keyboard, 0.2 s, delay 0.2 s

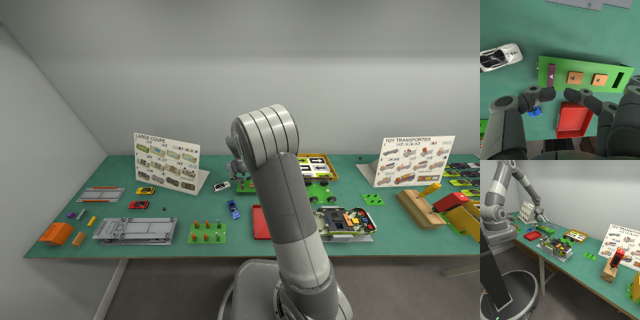R 30 706 543, 15 99 1, 98 -15 10, 13, tips 0 -19 157, 30 123 158, 0 17 160, -30 125 157. Base. Camera 812, 0 71 70, 100 0 0

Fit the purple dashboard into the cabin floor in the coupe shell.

> a1 w1 x1
